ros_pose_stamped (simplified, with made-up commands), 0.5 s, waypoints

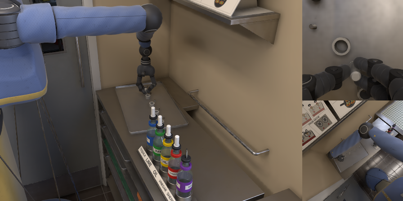R 742 228 40, 0 0 -100, -82 58 -1, 3, tips 0 -14 176, 15 11 178, -15 13 178. Base. Camera 197 -1327 919, 30 81 -50, 94 -35 0
pose: {position: {x: 0.7421, y: 0.2283, z: 0.0402}, orientation: {x: -0.460, y: 0.888, z: -0.003, w: 0.000}}
gripper: {position: 0.0031}
thumb: {thumb_x: 0.0000, thumb_y: -0.0139, thumb_z: 0.1763}
index: {index_x: 0.0152, index_y: 0.0105, index_z: 0.1780}
middle: {middle_x: -0.0152, middle_y: 0.0130, middle_z: 0.1777}
base: {forward: 0.0000, left: 0.0000, turn_left: 0.000}

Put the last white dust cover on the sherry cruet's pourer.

pose: {position: {x: 0.7383, y: 0.2075, z: 0.0834}, orientation: {x: -0.460, y: 0.888, z: -0.003, w: 0.000}}
gripper: {position: 0.0000}
thumb: {thumb_x: 0.0000, thumb_y: -0.0084, thumb_z: 0.1738}
index: {index_x: 0.0152, index_y: 0.0067, index_z: 0.1768}
middle: {middle_x: -0.0152, middle_y: 0.0099, middle_z: 0.1762}
